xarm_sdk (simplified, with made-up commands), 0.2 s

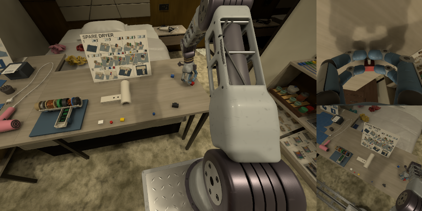R 893 -176 9, -23 -16 -96, 56 -83 0, 2, tips 18 -12 128, 18 6 127, -18 17 131, -18 -17 131. Base. Camera 292 175 559, 62 -12 -78, -20 -98 0
arm.set_servo_cartesian([892.8, -175.7, 8.9, 180.0, 16.4, 34.0])
arm.set_gripper_position(12)
arm.move_thumb(18.1, -11.7, 127.9)
arm.move_index(18.4, 6.1, 127.0)
arm.move_middle(-18.4, 17.0, 130.9)
arm.move_ring(-18.4, -16.9, 131.0)
base.move(0.0, 0.0, 0.0)

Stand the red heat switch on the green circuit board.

arm.set_servo_cartesian([892.4, -172.7, 29.5, 180.1, 16.5, 35.6])
arm.set_gripper_position(61)
arm.move_thumb(18.1, -14.2, 129.9)
arm.move_index(18.4, 12.7, 130.0)
arm.move_middle(-18.4, 13.0, 129.8)
arm.move_ring(-18.4, -12.9, 130.0)
